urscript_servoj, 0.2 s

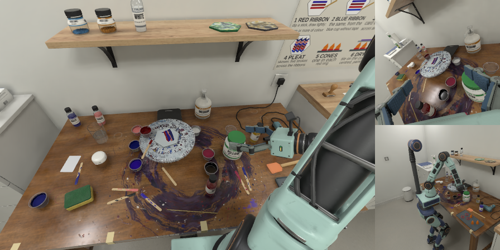R joints 43 26 -12 130 68 79 37, 400 -90 233, 55 73 -41, 71 -67 -23, 138. Torso joints 346. Base. Head -4 45. Camera 2 130 704, 71 -5 -71, -7 -100 0
servoj([0.7548, 0.4542, -0.2068, 2.2648, 1.1802, 1.3824, 0.6506])
rq_move(0)
set_torso([0.346])
set_base([0.000, 0.000, 0.0000])
set_head([-0.0689, 0.7838])

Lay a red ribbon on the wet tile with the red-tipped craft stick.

servoj([0.7558, 0.4551, -0.2072, 2.2639, 1.1793, 1.3840, 0.6503])
set_base([0.005, 0.021, 0.0160])
